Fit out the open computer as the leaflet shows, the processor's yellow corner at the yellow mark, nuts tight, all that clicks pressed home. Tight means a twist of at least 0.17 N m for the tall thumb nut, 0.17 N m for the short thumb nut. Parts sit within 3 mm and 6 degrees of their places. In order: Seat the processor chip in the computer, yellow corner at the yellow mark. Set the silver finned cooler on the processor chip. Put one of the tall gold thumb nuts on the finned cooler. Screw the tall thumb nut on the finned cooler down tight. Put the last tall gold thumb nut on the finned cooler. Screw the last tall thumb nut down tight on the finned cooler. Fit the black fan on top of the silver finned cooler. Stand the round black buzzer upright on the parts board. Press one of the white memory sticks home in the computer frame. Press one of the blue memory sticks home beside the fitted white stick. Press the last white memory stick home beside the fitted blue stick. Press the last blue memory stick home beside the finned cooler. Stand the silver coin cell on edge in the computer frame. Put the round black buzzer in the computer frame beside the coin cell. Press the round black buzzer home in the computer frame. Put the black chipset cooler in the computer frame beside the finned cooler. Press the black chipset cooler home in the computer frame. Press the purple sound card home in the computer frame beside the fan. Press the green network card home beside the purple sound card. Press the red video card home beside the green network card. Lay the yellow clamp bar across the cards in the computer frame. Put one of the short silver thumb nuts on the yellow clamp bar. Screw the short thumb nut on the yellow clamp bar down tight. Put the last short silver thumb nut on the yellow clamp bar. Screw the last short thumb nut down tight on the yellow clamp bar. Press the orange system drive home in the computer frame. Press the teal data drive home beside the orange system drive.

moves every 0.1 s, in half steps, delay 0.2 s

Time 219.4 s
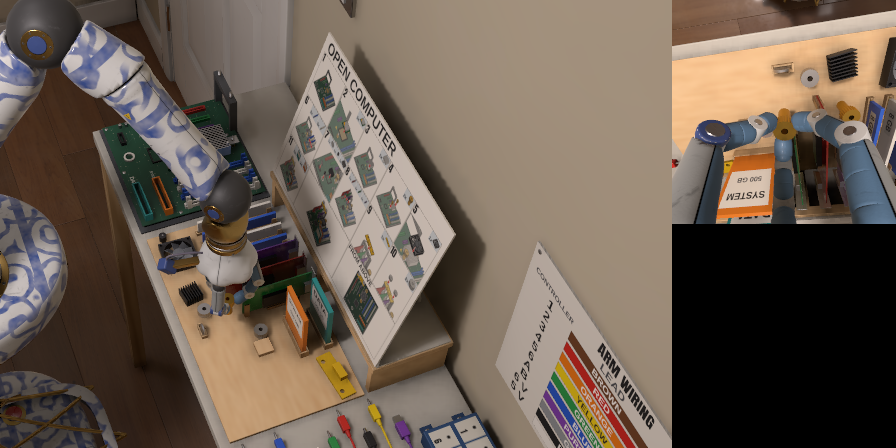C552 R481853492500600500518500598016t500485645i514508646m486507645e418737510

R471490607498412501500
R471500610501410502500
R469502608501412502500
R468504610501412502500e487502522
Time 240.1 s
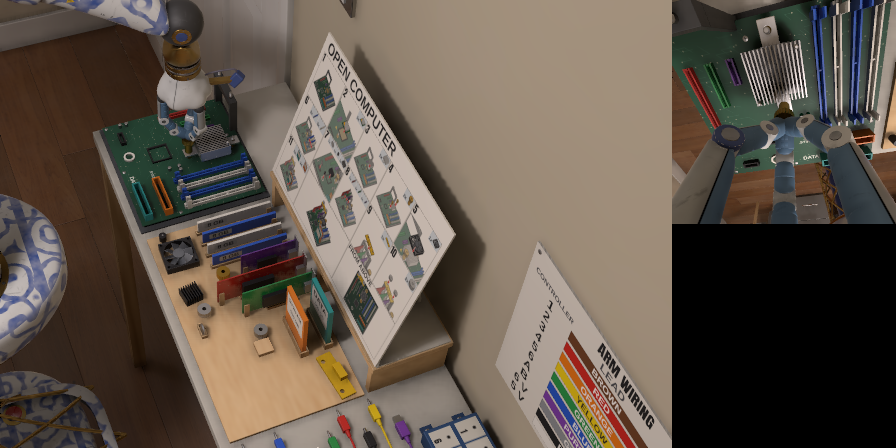C552 R457858579500600499493499400000t500495645i505503645m495504645e386761558

R500500500500380500500t500513491i481490485m518488485e522474476
R500500500500380500500t500507495i488494492m510493492
R500498500500382500500t500500499i496499498m502497498
R500498500501382502500t500499499i499500499m500499499e524478476
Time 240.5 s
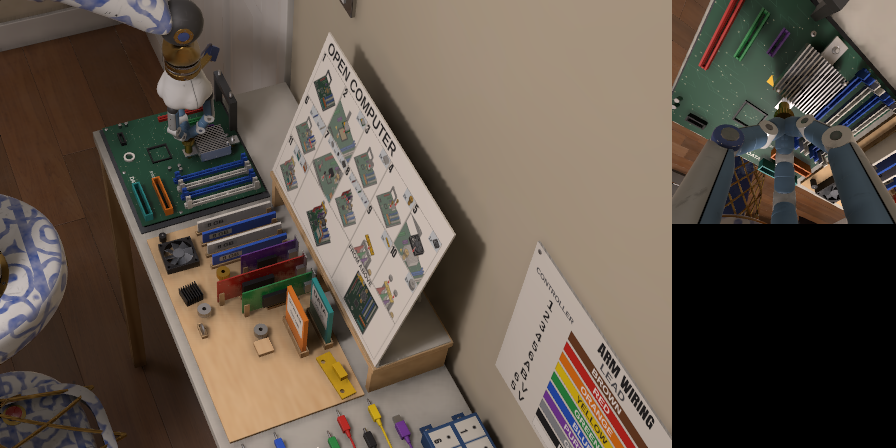C552 R457858579500600499573499431000t500494645i505503645m495503645e391755553

R500500500501380502500
R500500500500380500500
R500498500500382500500i498500499
R500498500500382500500
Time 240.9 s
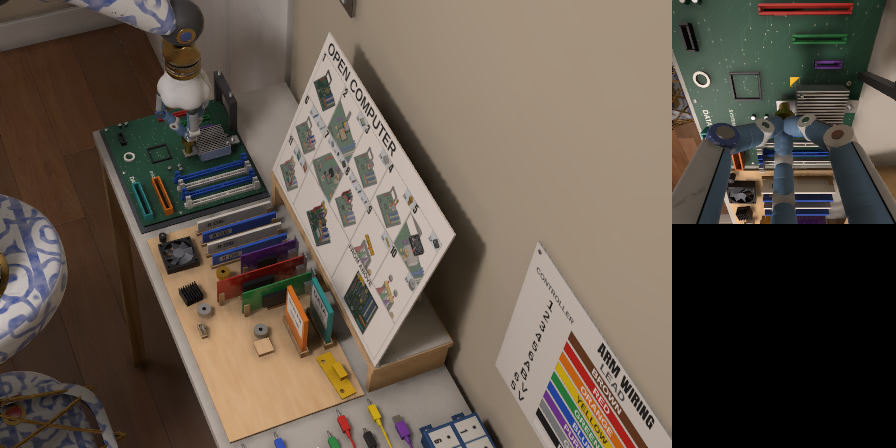C552 R457858579500600500599500513000t500491645i507504645m493504645e396751547

R500500500500380500500e523488478
R500500500500380500500t500502500i497500499
R498500501500382500500m502499499
R500500500500382500500
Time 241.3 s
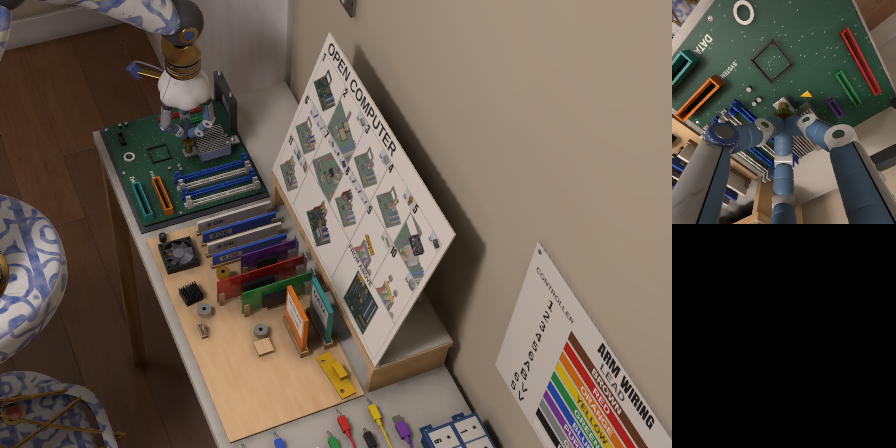C552 R457858579500600500553500585000t500491645i507504645m493504645e402748542

R500498500500382500500m503498499
R500498500500382500500t500502499m503498499e521494482
R500500500500380500500
R500500500500380500500i496499499
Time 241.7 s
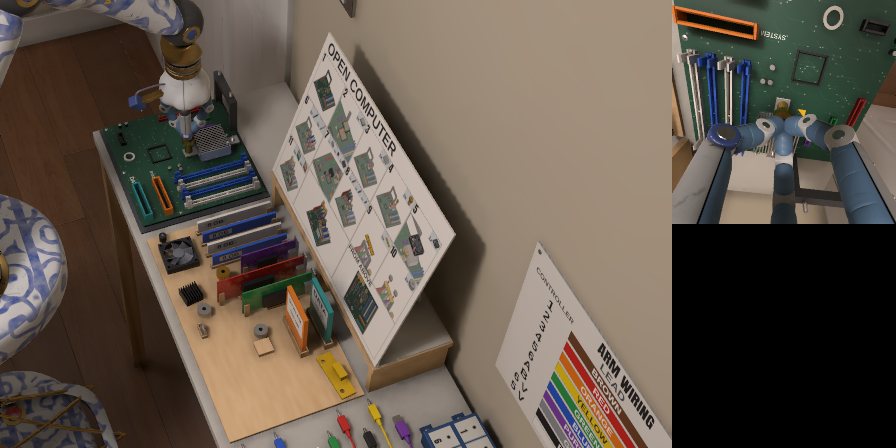C552 R457858579500600500469500595000t500492645i507505646m493504646e407746537

R500500500500386500500
R500500500500406500500
R500500500500432500500
R500508500500464500500t500503499
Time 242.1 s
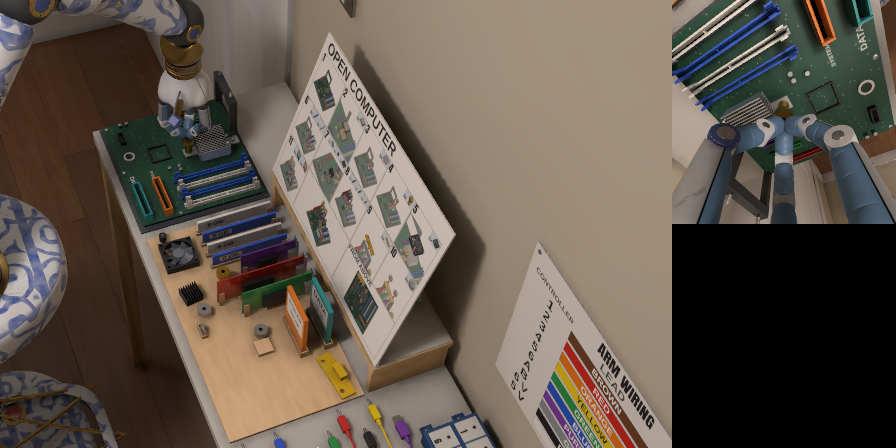C552 R457858579500600499408500540000t500492645i506504646m493504646e412745533

R500516500500492500500m504498498
R500516500500522500500
R499512498500552500500e486504517
R499512498500584500500t500514492i482491488m518490488e478506524
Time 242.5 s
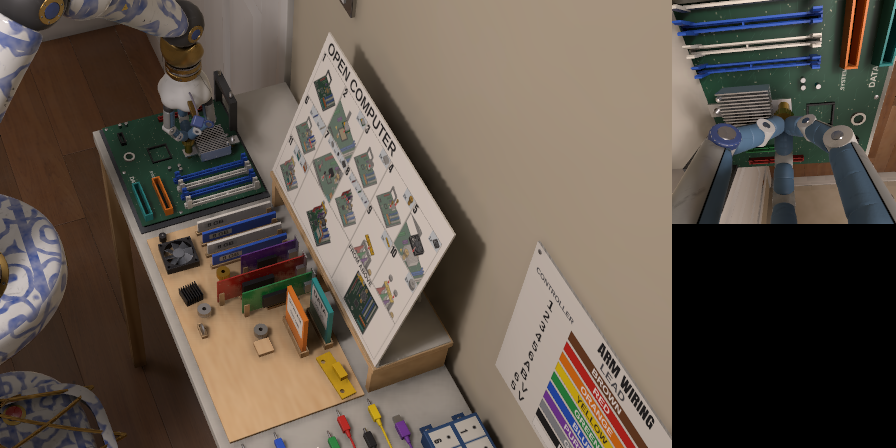C552 R457859579500600499402500520000t500492645i506504646m493504646e414746533

R499512498500608500500t500526482i469483472m531482472e477508525
R499512498500618500500t500531476i463479461m537479461e477510525
R500510500498622501500e477510528
R500510500500622503500t500530477e475512529
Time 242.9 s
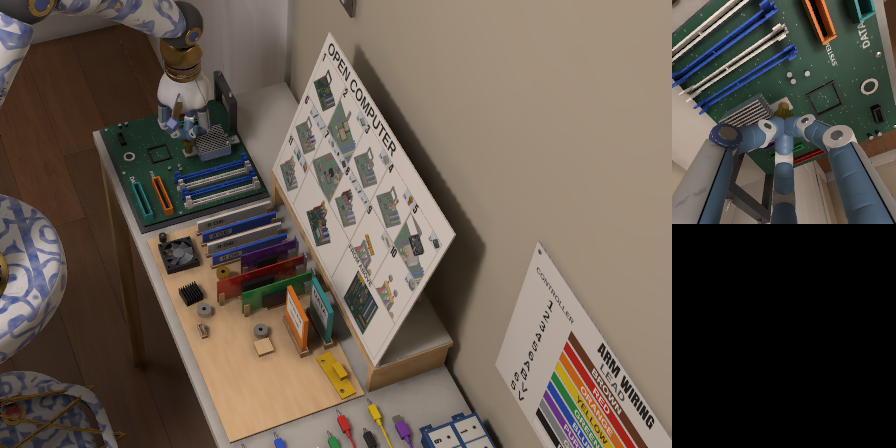C552 R457860579501600500433500574000t500494644i505503645m495503645e409746537

R499510498501622502500
R499510498500622500500m536479462
R499510498498622501500i464478462
R497510500498622501500
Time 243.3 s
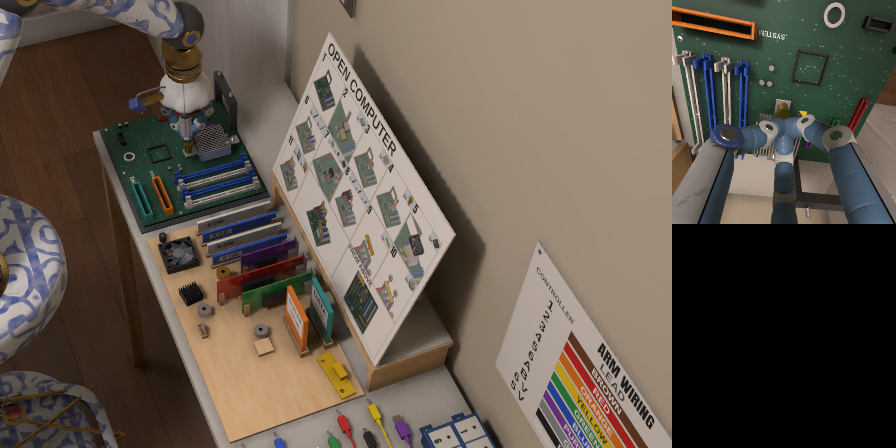C552 R457860579500600500515500599000t500495644i505504645m495504645e403748542

R497510500498622501500e472520532
R497510500500622500500e471522533
R497510500500622500500e472522532
R497510500501622502500e474524531
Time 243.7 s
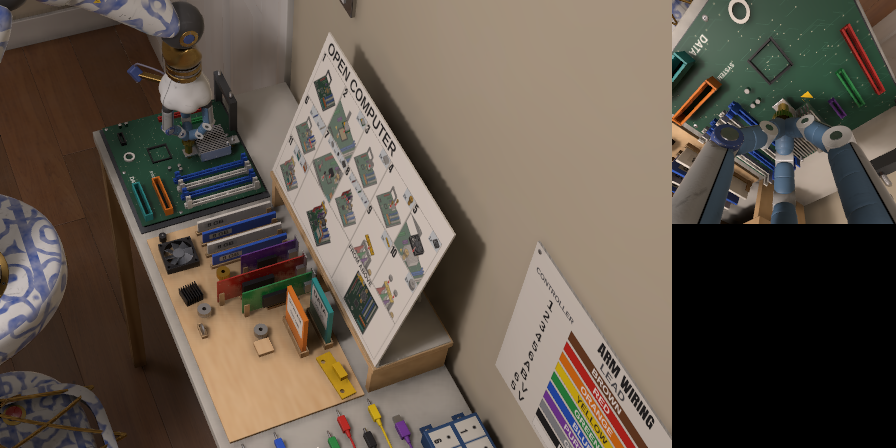C552 R457860579500600500586500552000t500495644i505503645m495504645e397751547

R498512501501622502500
R500512500498622501500
R498512501498622501500
R498512501500622500500e472532529
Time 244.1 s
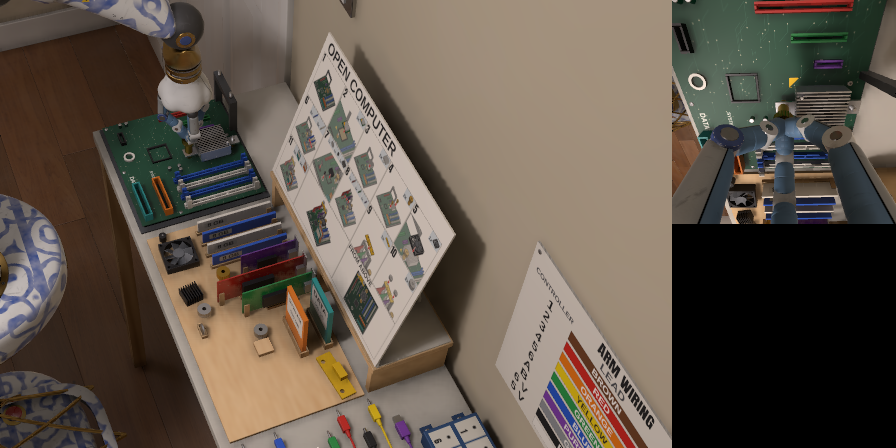C552 R457860579500600500594500467000t500495644i505503645m495504645e392755553

R498512501500624500500e472536529
R498512501500624500500e477536528
R500512500500622500500e478536527
R500512500500622500500e480536525
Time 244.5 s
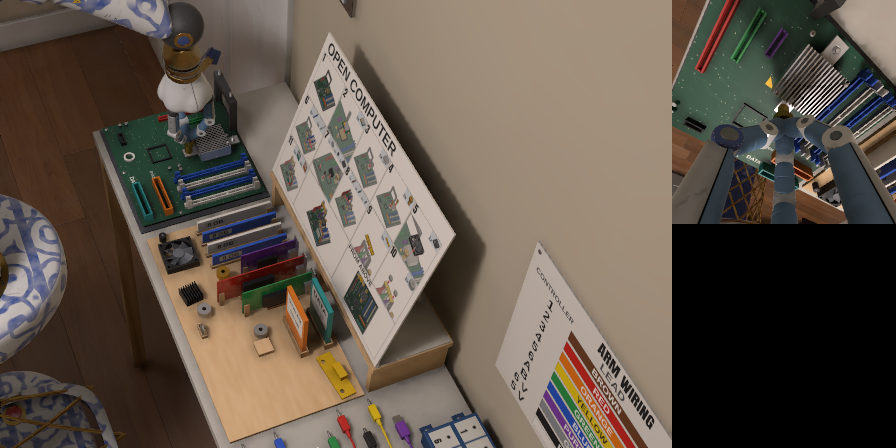C552 R457860579500600500534500406000t500495644i505503645m495504645e387761558

R500512500500622500500e481536524
R500512500500622500500e483538523
R501512502500618500500e484538522
R501512502498598501500
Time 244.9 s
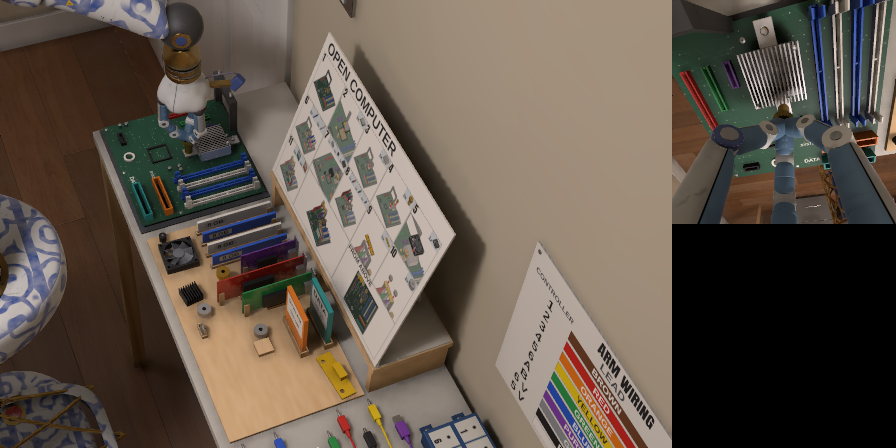C552 R457860579500600500449500414000t500495644i505503645m495503645e383767562

R501512502500572500500
R501512502500540500500
hold
hold
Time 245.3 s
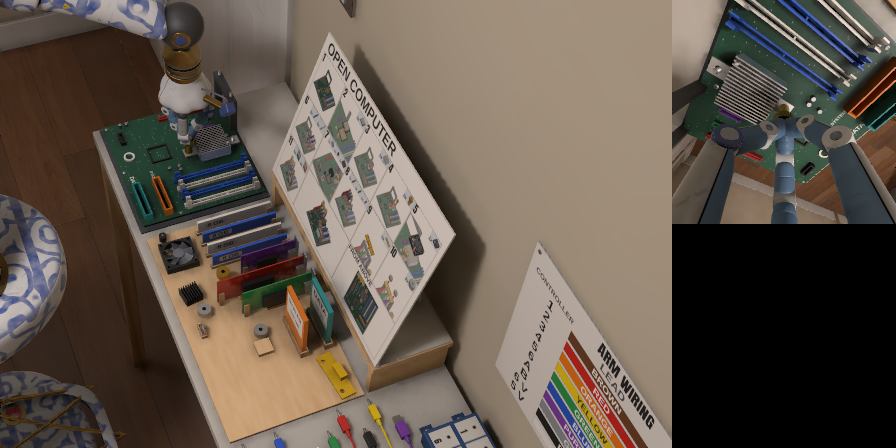C552 R457860579500600500408500460000t500495644i505503645m495504645e381771564

R501500502500502500500
R501490502500498500500
R500490500500478500500
R499492498500450500500
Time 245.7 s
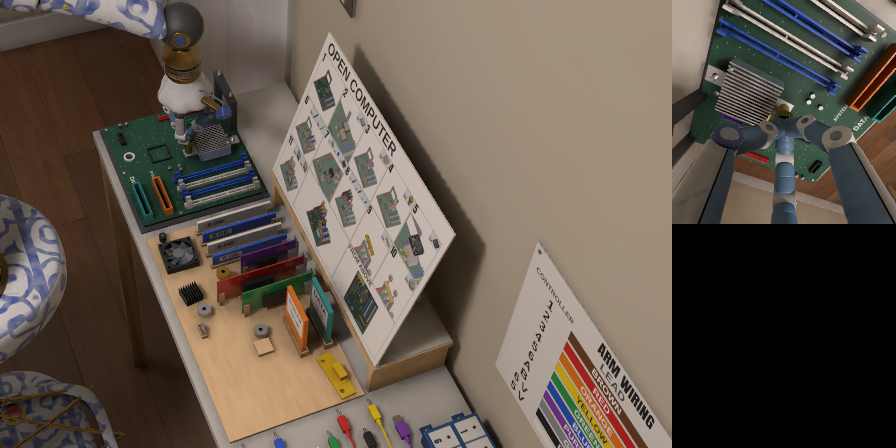C552 R457859579500600500407500462000t500495644i505503645m495503645e381771564

R500498500500418500500e508482491
R501500502500394500500
R500500500500384500500
R500498500500382500500e516470481
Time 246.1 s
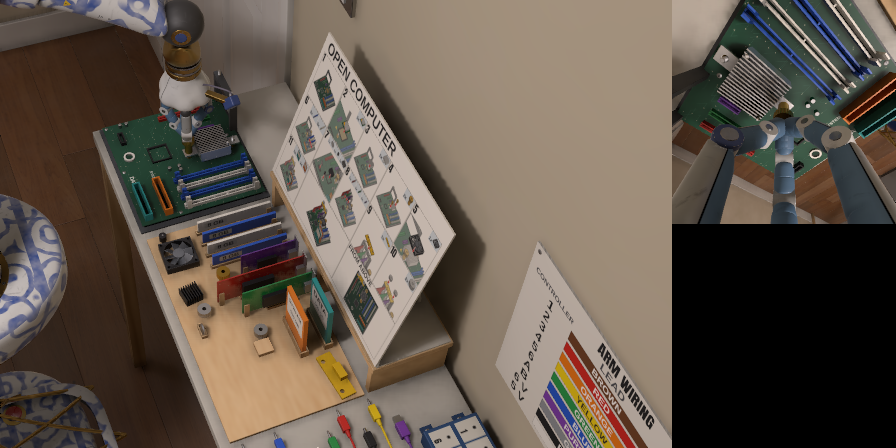C552 R457858579500600499434500425000t500495644i505503645m495503645e383767562

R500498500500380500500t500525482i468481469m532482470
R500500500500380500500t500520487i474485478m526485478
R500500500502380499500t500514491i481489485m519489485e520472477
R500498500500380500500t500507495i488494492m512493492
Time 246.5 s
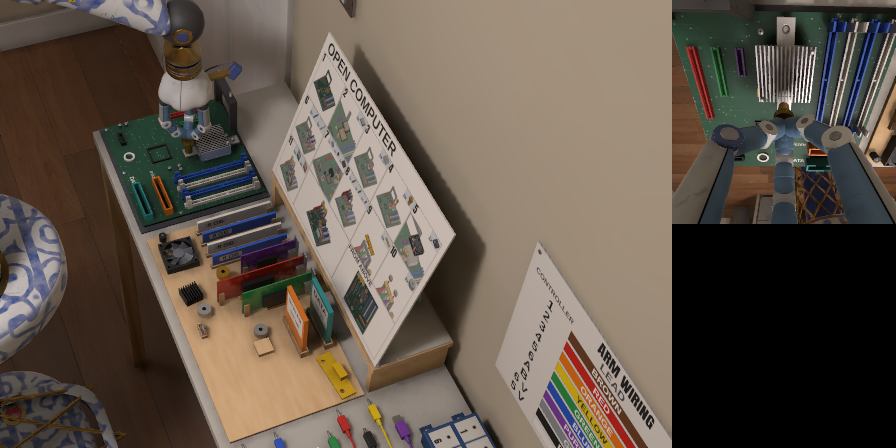C552 R457858579500600499515499401000t500495644i505503645m495503645e387760557

R499498498500382500500t500501499i496498498m503498498
R500500500500380500500t500499499i499500499m501499499
R500500500500380500500m501499499e524478476
R500498500500382500500t500501499i498499499
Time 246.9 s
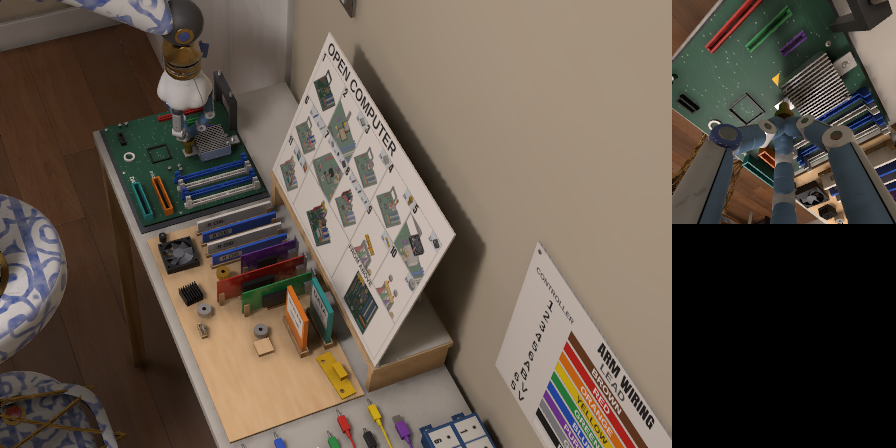C552 R457858579500600500586499449000t500493645i506504646m493503646e392754552

R500498500500382500500
R500500500500380500500e524484476
R500500500500380500500
R500500500498382501500m503499499
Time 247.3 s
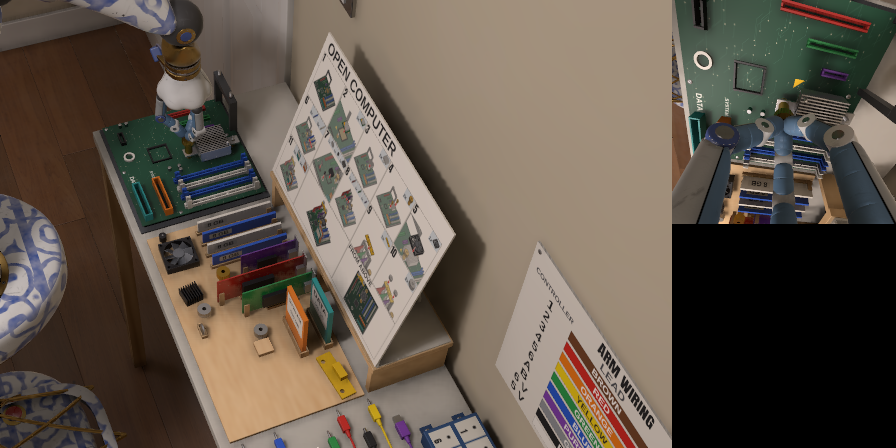C552 R457858579501600500594499534000t500491645i506504646m493504646e397750547

R500498500500382500500t500502500i497499499
R500498500500382500500t500503500e524490476
R500498500500382500500
R500500500500380500500
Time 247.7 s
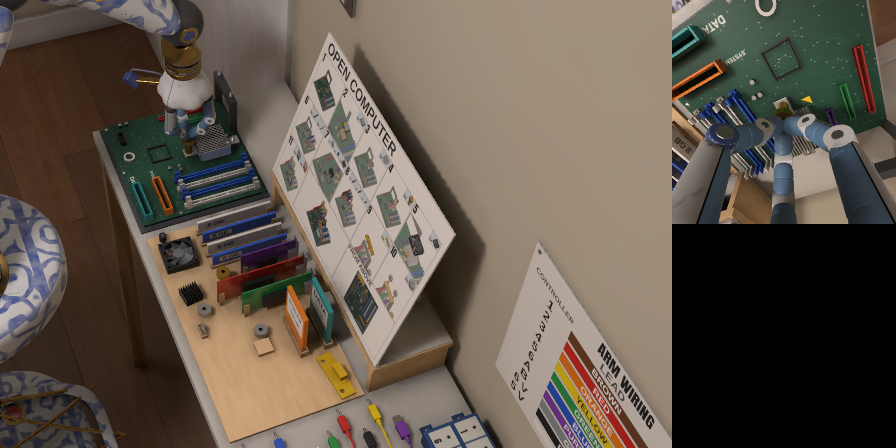C552 R457858579500600500534500594000t500491645i506504646m493504646e403747541

R500500500500380500500
R499500498500382500500i496499498m504498498e521494482
R498500501500382500500
R498500501500386500500
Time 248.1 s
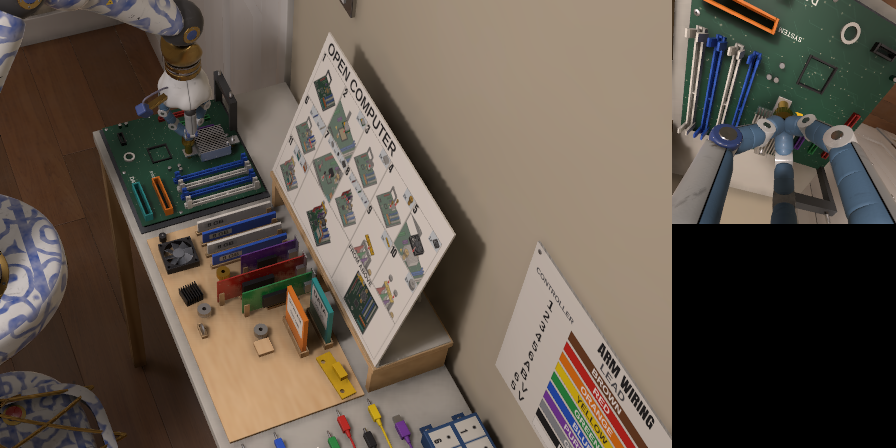C552 R457858579500600500449500586000t500492646i506504646m493504646e408746536

R500498500500406500500t500503499
R502500499500432500500
R500510500500464500500
R500518500500492500500
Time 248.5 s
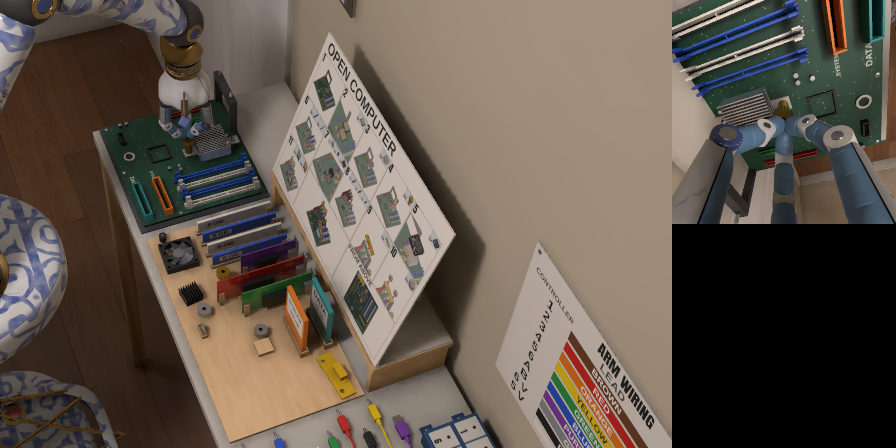C552 R457858579500600500404500528000t500493646i506505646m493504646e413745533

R500514500500522500500
R499512498500550500500t500508496i489494494m511494494
R499512498500584500500t500520487i475485480m526485480e480508523
R499512498498608501500t500530477i464479463m536479463e475510529
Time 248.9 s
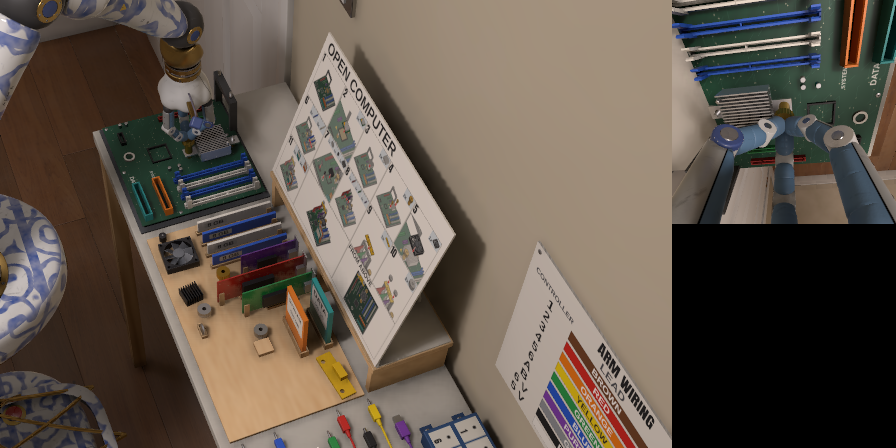C552 R457860579500600500404500528000t500493646i506505646m493505646e413746534

R500512500498620501500t500530476i463478461m537478461e475510529
R500512500500622503500t500530476e477510528
R499512498500622500500
R499512498498622501500
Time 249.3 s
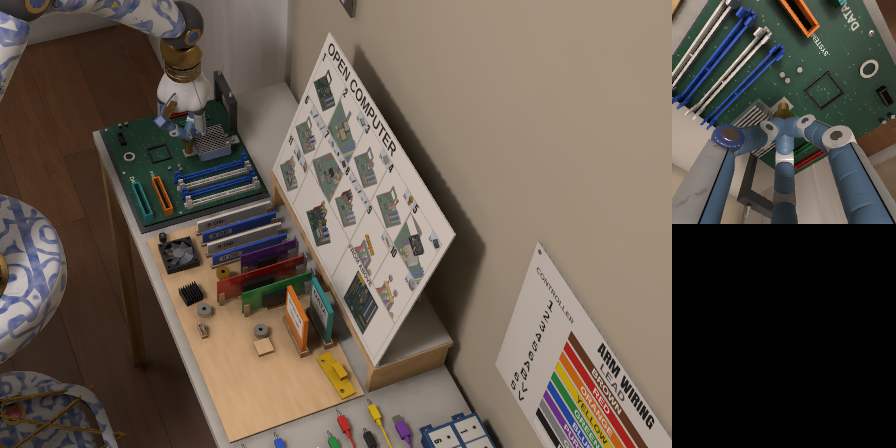C552 R457860579500600500451500587000t500495645i505503645m495504645e407747539

R499512498498622501500
R499512498498622501500
R497512500500622500500e471518531
R497512500500622500500e469522532
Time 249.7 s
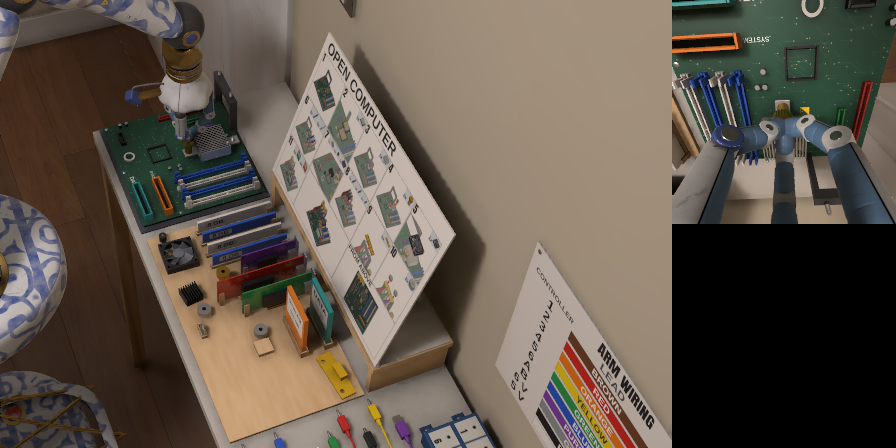C552 R457860579500600500536500593000t500495644i505503645m495504645e402749544

R497512500498622501500e472524532
R497514500500622503500e474524531
R497514500500622500500
R497514500500622500500
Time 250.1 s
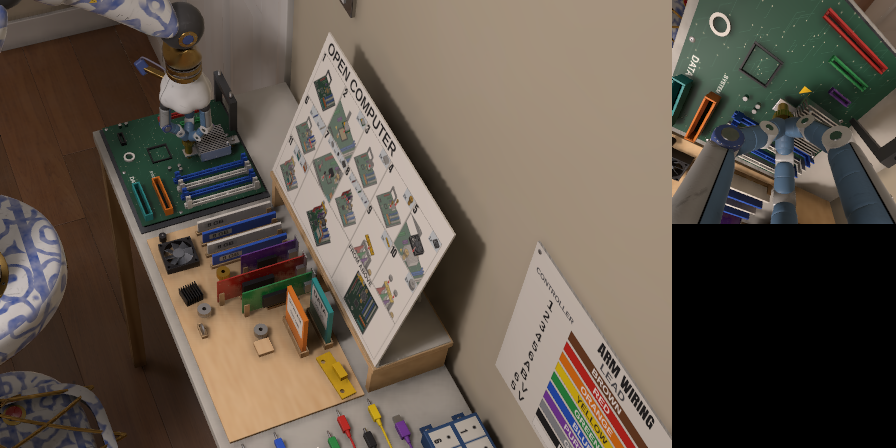C552 R457860579500600499595500532000t500495644i505504645m495504645e396753549

R497514500500622500500
R498514501500622500500e475532532
R497514503498624501500e473536534
R497514503500624500500e476536531
